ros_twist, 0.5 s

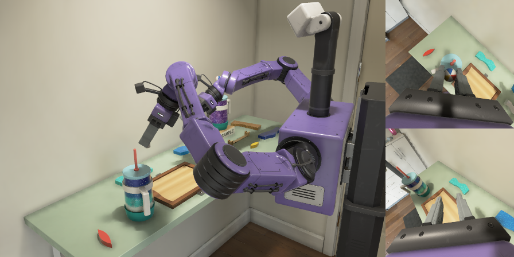R 512 8 220, 55 62 -56, 70 -71 -10, 34. L 471 315 263, 49 19 -85, 37 -93 0, 27. Base. Camera -101 1101 659, 44 -82 -36, -89 -46 -3

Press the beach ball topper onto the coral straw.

right_twist: {linear: {x: 0.000, y: -0.005, z: 0.000}, angular: {x: 0.00, y: 0.00, z: 0.00}}
right_gripper: {position: 0.034}
left_twist: {linear: {x: 0.000, y: 0.000, z: 0.000}, angular: {x: 0.00, y: 0.00, z: 0.00}}
left_gripper: {position: 0.018}
cmd_vel: {linear: {x: 0.000, y: 0.000}, angular: {z: 0.000}}
